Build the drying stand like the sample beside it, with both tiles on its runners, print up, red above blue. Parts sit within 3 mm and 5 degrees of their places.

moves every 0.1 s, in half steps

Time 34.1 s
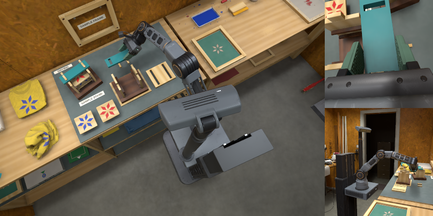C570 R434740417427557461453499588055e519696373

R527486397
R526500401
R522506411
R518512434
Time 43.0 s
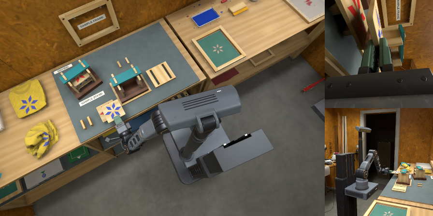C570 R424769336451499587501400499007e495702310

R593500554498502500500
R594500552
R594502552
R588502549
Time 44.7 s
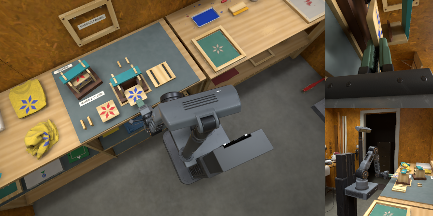C570 R454771363451499587502400500007e504690322

R467500561
R466500563
R467500561500498500500
R470502556
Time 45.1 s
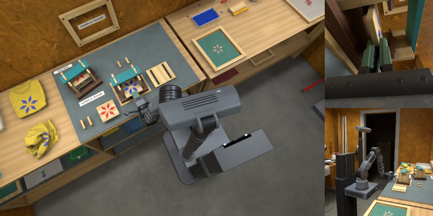C570 R447771375451499587502400500007e501692331

R476502545
R483502531
R490502517
R496504509500500500517
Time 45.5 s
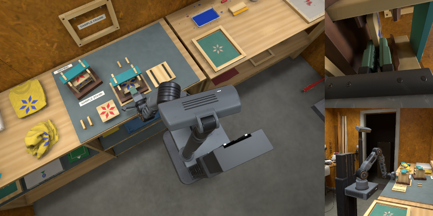C570 R443771382451499587502400500007e500693336

hold
hold
R500500500
hold
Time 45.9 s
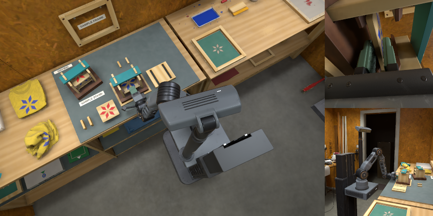C570 R443772382451499587501400500017e500694336

hold
hold
hold
R509500484
R520500462
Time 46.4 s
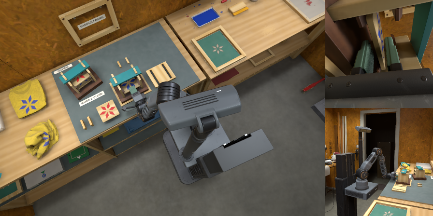C570 R444772381451499587501400500024e500694335

R533500439
R539502421
R534502410
R521506405
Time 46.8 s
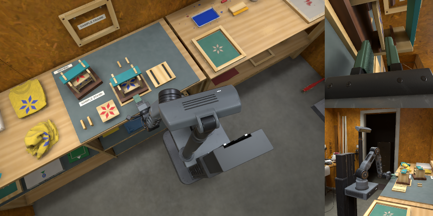C570 R451772366451499587502400500024e502692325

R492510405
R463514412
R436518427
R420520439502500500500
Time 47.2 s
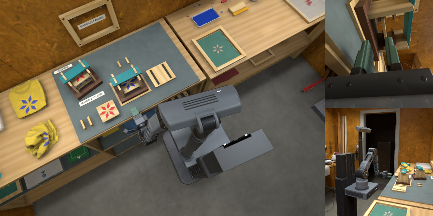C570 R445775347451499587502400500024e499697314

R412518447
R412514451
R417510454
R429508459
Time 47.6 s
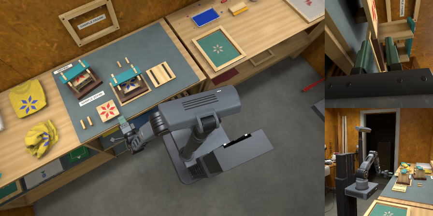C570 R427778336451499587501400499024e491706308

R446504471
R465502481
R479500489
R488500493
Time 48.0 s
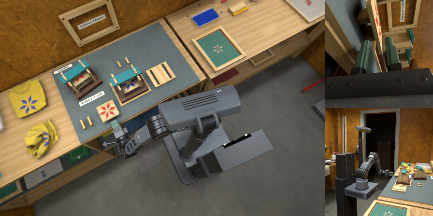C570 R418779331451499587501400499024e489711306

hold
R498500500
hold
hold
R492502518
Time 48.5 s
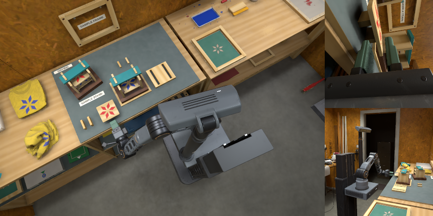C570 R417779331451499587501400499024e488711306

R481504535
R479504540
R483504533500500500476
R489502523
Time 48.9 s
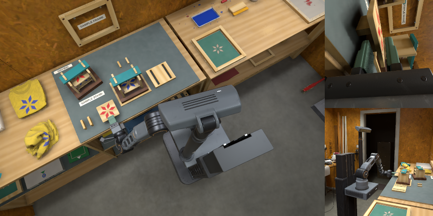C570 R413779338451499587501400499024e486713310

R491502514
hold
hold
hold
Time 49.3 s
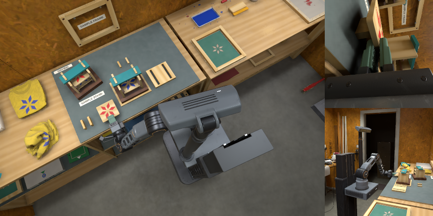C570 R412780340451499587502400499008e486713311

hold
hold
hold
R503482497
R511460493
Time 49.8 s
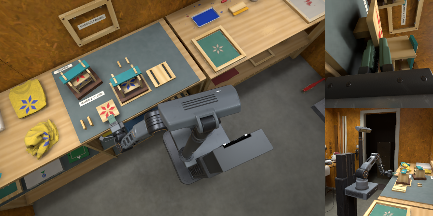C570 R413777339451499587501400499007e486712311

R526436488
R544428488
R563430496
R576442507
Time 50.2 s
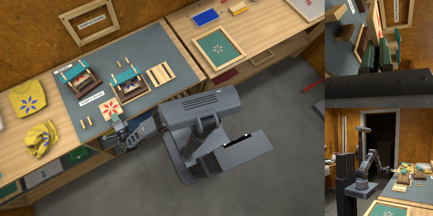C570 R423763338451499587501400500007e496700312

R586462525
R590482541
R592496550
R590500551
